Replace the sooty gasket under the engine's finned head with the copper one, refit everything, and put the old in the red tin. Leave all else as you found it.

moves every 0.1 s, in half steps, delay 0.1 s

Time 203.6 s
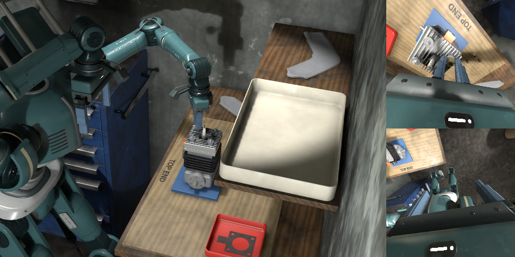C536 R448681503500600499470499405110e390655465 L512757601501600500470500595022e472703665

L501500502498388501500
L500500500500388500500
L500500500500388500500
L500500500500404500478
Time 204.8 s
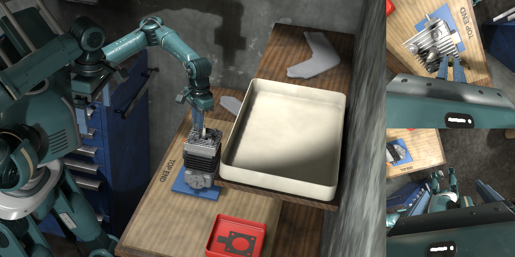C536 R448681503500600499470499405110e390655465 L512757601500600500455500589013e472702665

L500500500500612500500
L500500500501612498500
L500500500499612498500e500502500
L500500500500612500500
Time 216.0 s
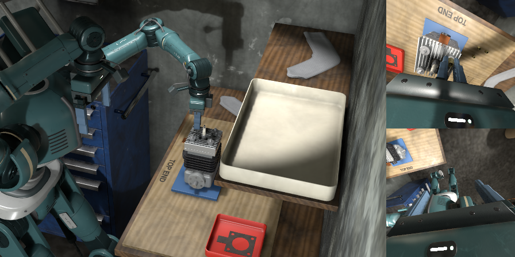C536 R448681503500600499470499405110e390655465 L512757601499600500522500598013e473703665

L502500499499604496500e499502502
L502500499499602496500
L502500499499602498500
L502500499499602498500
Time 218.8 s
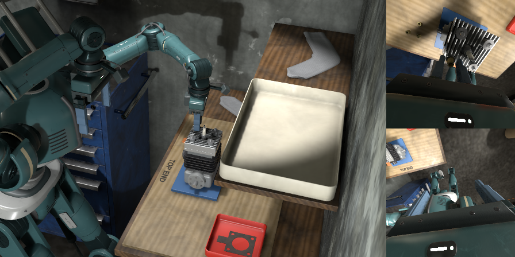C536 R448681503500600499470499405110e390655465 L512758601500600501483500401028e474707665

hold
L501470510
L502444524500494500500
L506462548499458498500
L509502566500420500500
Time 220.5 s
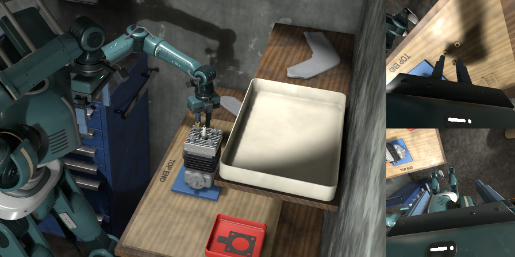C536 R448681503500600499470499405110e390655465 L518789643500600500588500547028e456718682

L504528524
L502508508
L500500500500500500500
hold
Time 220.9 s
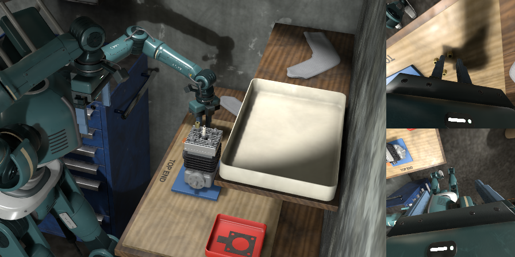C536 R448681503500600499470499405110e390655465 L519796649500600500584500555028e455720682

L500502500500506500500
L499512498500532500500
L499524498502556499500
L500530500502544499500
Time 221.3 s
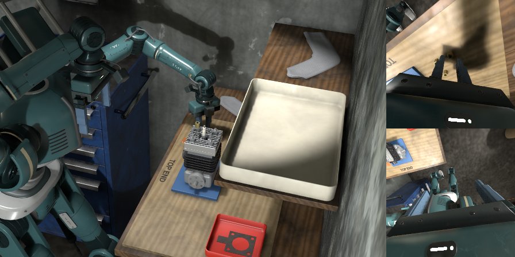C536 R448681503500600499470499405110e390655465 L519797649500600500589501546028e456720682

L500532500
L500530500
L500526500500500500472
L500516500
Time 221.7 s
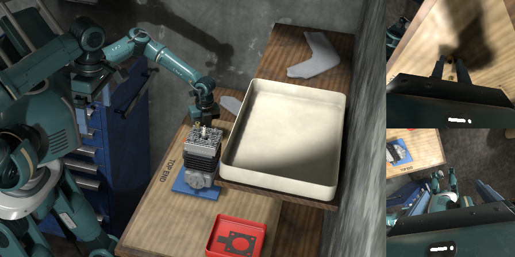C536 R448681503500600499470499405110e390655465 L519803649500600500596500528028e457721681

hold
hold
hold
hold
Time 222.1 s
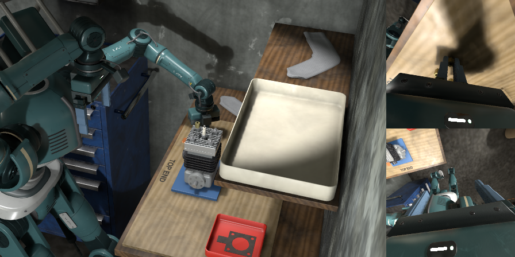C536 R448681503500600499470499405110e390655465 L519805649500600500596500528013e458722681

L500460500
L500420500
L500400500500502500500
L498398501500506500500
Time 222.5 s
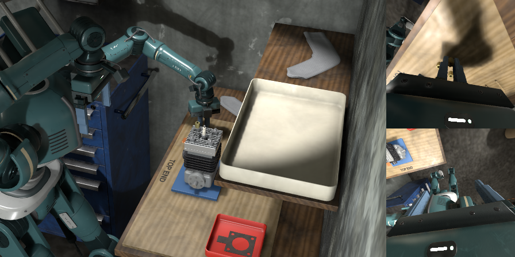C536 R448681503500600499470499405110e390655465 L519794649500600500596500528013e455720682

L500394500500508500500
Re498500501 L500396500500508500500e495480503
L499396498501508502500e498480501
L498396494501508502500e507478494
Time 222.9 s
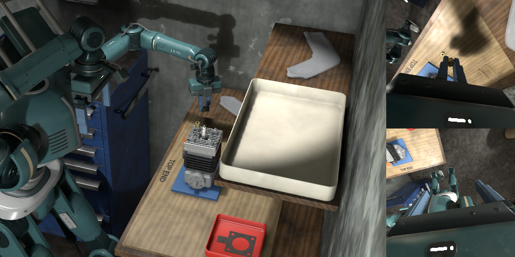C536 R448681503500600499470499405110e390655465 L519771649501600500598499522013e452717684

L500398484500508500500
L502404468500508500500
L504418445501508502500
L505434424501508502500
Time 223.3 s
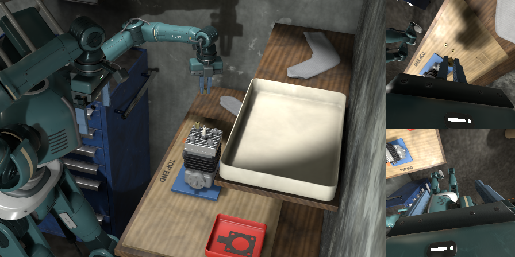C536 R448681503500600499470499405110e390655465 L519750644500600500599500516013e455712682

L505458410500508500500
L507476399500508500500
L506492395498508501500
L508498395498508501500
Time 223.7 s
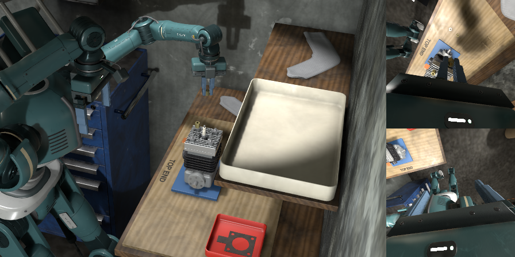C536 R448681503500600499470499405110e390655465 L520741623500600501600500510013e465706673

L506500395500508500500e547478442
L506502395499508498500e542472439
L506502395498508499500e542478433
L506502397498508501500
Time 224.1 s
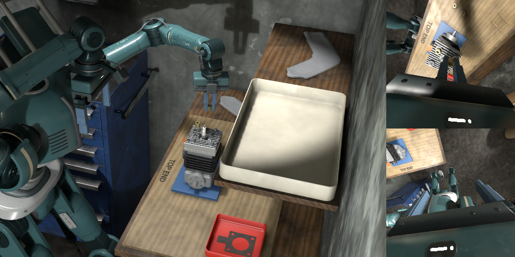C536 R448681503500600499470499405110e390655465 L521741600500600500600500504013e476701660

L505520410
L504542429
L504556462
L501558489
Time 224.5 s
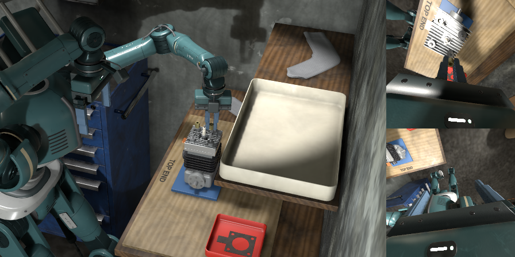C536 R448681503500600499470499405110e390655465 L522747583500600500600500501013e483700647

L500536500
hold
L500500500
hold
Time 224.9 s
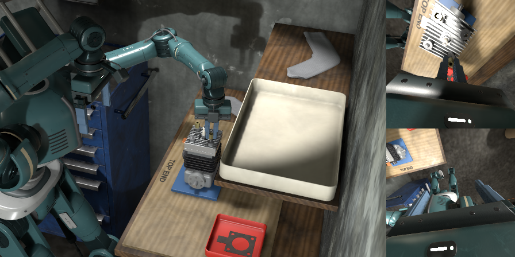C536 R448681503500600499470499405110e390655465 L522754582500600500600500501013e484703646

hold
L500504500
L500508500
L500512500
L500514500
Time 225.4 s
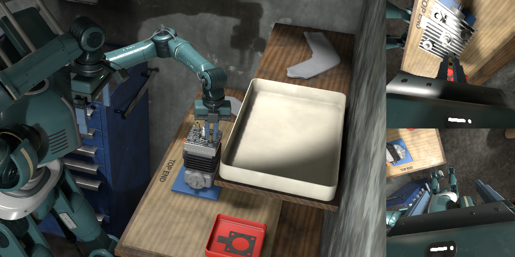C536 R448681503500600499470499405110e390655465 L522755582500600500600500501013e484704646

hold
hold
L500502500
hold
L500502500500524500500
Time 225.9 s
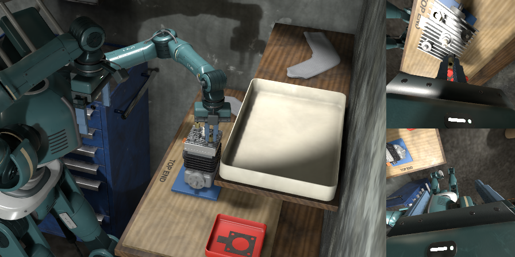C536 R448681503500600499470499405110e390655465 L522756582500600500600500501013e484704646

L500502500500566500500
L500502500499596498500e501504502
L501502502499604498500
L501502502499604498500
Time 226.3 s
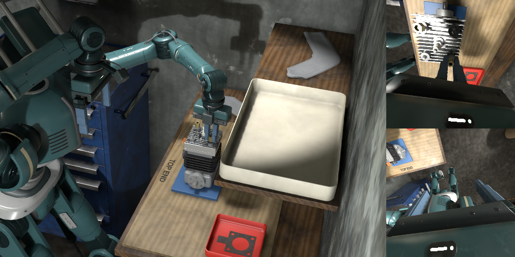C536 R448681503500600499470499405110e390654465 L522756582499600500587500451013e485705647

L501502502499604498500
L500502500499604498500e500502500
L501502502499606498500
L501502502499604498500
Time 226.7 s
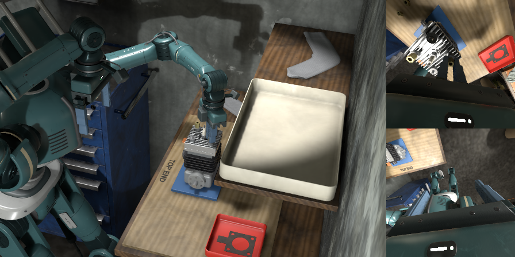C536 R448681503500600499470499405110e390655465 L522756582499600500526500403013e485706646

L501502502499604498500
L501502502499604496500
L501502502499606496500e499504504
L501502502499562498510
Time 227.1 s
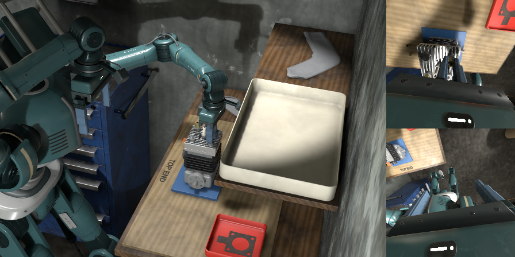C536 R448681503500600499470499405110e390655465 L522756582500600500450500413013e485708646

L501502502500484500509
L501500502500430500500
L500498500499412498500
L499498498499412498500e497490503
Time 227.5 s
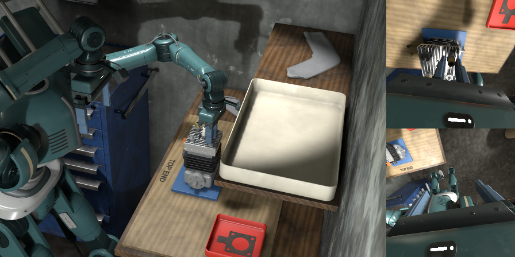C536 R448681503500600499470499405110e390654465 L522757583499600501465500407022e485708646

L500500500498412501500
L500500500498412501500
L500500500501412502500
L500498500500452500478
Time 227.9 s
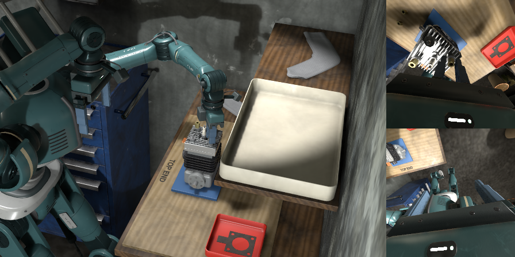C536 R448681503500600499470499405110e390655465 L522756582500600500530500405022e485707647

L500498500500522500500
L500500500500572500500
L500500500500588500500e500500500
L500500500500588500500
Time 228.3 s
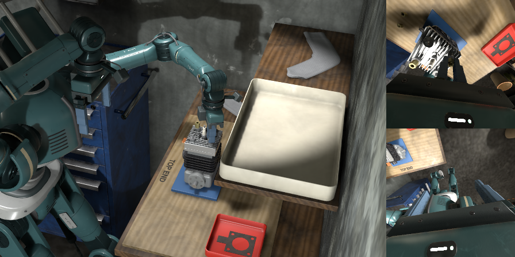C536 R448681503500600499470499405110e390655465 L523756582500600500510500400013e485707646

L501500502500588500500
L499500502499588498500
L499500502499588498500
L501500502500544500510
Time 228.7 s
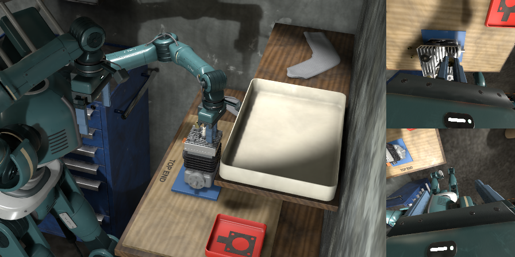C536 R448681503500600499470499405110e390654465 L523756582500600500446500416013e485708647

L501500502500466500509
L500500500500414500500e498490501
L500500500500398500500
L500500500498394501500
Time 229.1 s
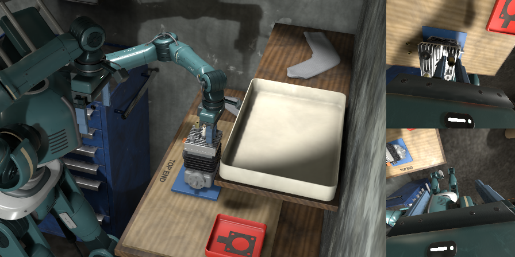C536 R448681503500600499470499405110e390654465 L523756582500600500472500404022e485707647

L500500500498394501500
L500500500500394500500
L499500498501394502500e498488499
L499500498499396502500
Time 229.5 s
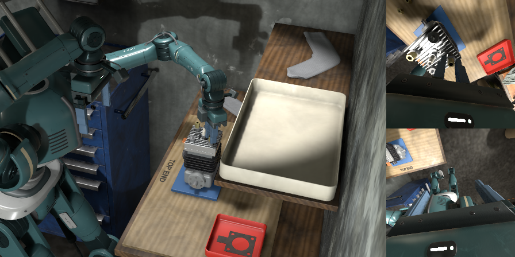C536 R448681503500600499470499405110e390654465 L523756582500600500549500413022e485707647

L500500500498396501500
L501500502500396500500
L500500500500394500500
L500500500500442500478
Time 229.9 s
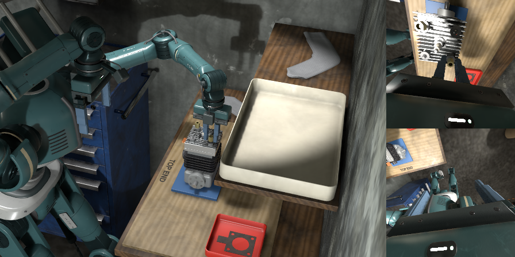C536 R448681503500600499470499405110e390655465 L523756582500600500596500473022e484705647

L500500500500526500500
L500500500500586500500e500500500
L500500500500604500500
L500500500500604500500
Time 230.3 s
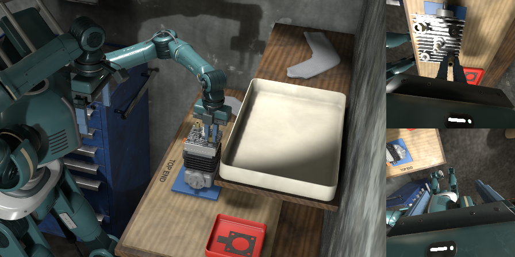C536 R448681503500600499470499405110e390655465 L523756582500600500587500451013e485705647

L500500500499606498500
L500500500499606498500
L500500500499606498500e501504502
L498500501499604498500
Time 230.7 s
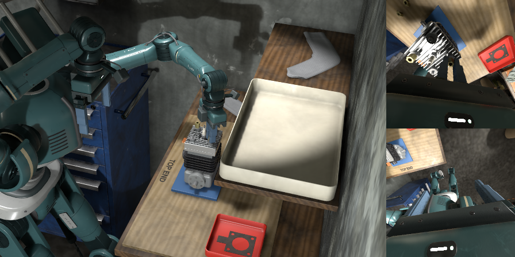C536 R448681503500600499470499405110e390655465 L523756582499600500526500404013e485707646

L498500501499604498500
L499500502499604498500
L499500502499606498500e499500502
L499500502499558498510
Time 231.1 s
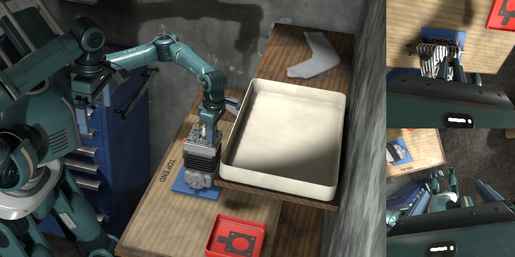C536 R448681503500600499470499405110e390654465 L523756582499600500450500413013e485708646

L499500502499472498509
L501500502500414500500
L502500499500396500500
L499500498500396500500
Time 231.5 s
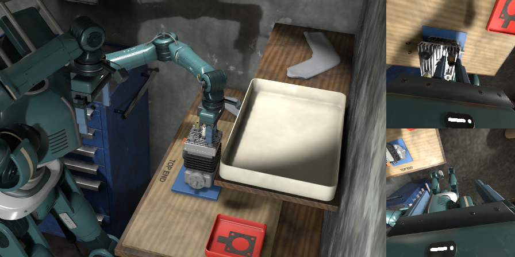C536 R448681503500600499470499405110e390655465 L523756583500600500473500404022e485707647

L499500498498396501500
L500500500498396501500e498490501
L501500502500394500500
L500500500500396500500
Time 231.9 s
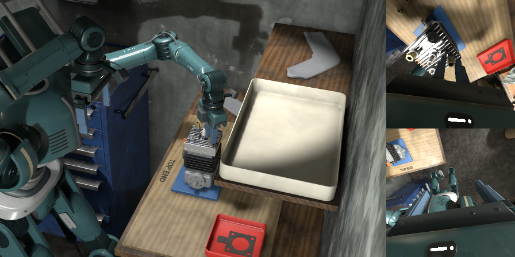C536 R448681503500600499470499405110e390655465 L523756582500600500549500413022e485706647

L499500498498396501500
L500500500498394501500
L500500500499394502500e498490501
L500500500501442502478
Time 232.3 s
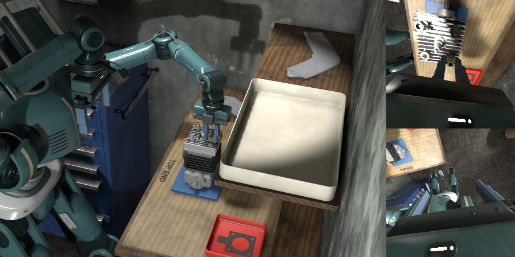C536 R448681503500600499470499405110e390655465 L522757582500600500596500474022e485706647

L500500500500526500500
L500500500499584498500
L500500500499604498500
L500500500501606498500
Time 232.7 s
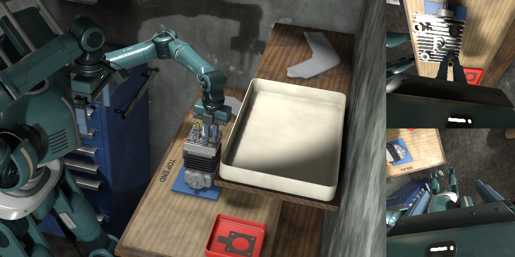C536 R448681503500600499470499405110e390654465 L523756582500600500587500451013e485705647

L500500500501604498500e500502500
L500500500499604498500
L500500500499606498500
L501500502499606498500
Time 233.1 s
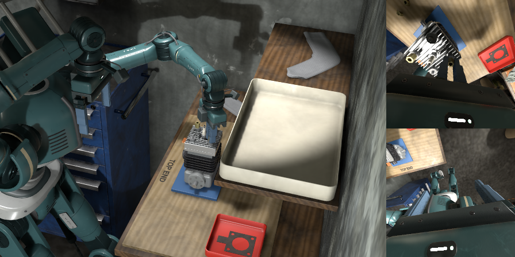C536 R448681503500600499470499405110e390655465 L523757582499600500527500404013e485707646

L501500502499604498500
L501500502499604498500e499500502
L501500502499606498500
L501500502499582498500
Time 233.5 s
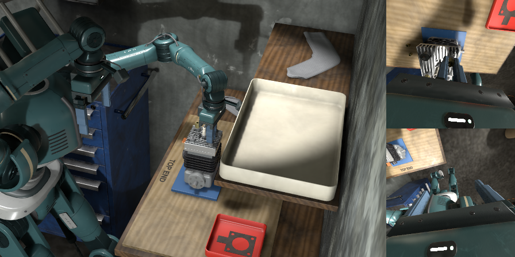C536 R448681503500600499470499405110e390655465 L523757582499600500450500413013e485708646

L501500502499538498500
hold
L501500502499500498500
hold
L501500502499476498510
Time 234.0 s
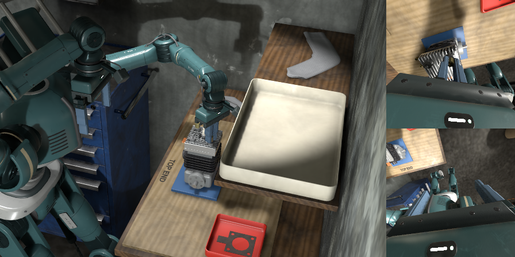C536 R448681503500600499470499405110e390655465 L523757582499600501428500430013e485708646

L501500502499434498509
L500500500498404501500
L500500500498396501500e498488501
L500500500500396500500
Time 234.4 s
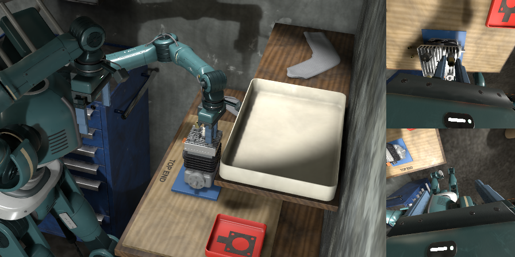C536 R448681503500600499470499405110e390655465 L522757582500600500463500407022e485708647

L500500500500396500500
L498500501499394502500
L500500500499396502500
L500500500500394500500
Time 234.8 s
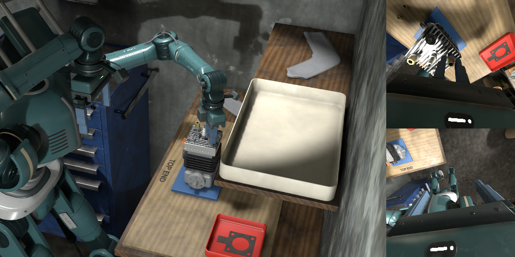C536 R448681503500600499470499405110e390655465 L522757582500600500540500408022e485706647

L500500500500394500500e498490501
L500500500500396500500
L500500500500396500500
L500500500500444500478
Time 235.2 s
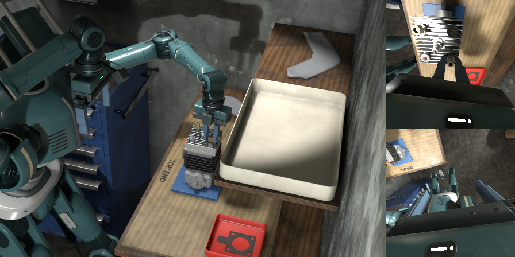C536 R448681503500600499470499405110e390655465 L523757582500600500594500465022e485705647

L500500500500526500500
L500500500500584500500
L500500500500602500500e500502500
L500500500500604500500
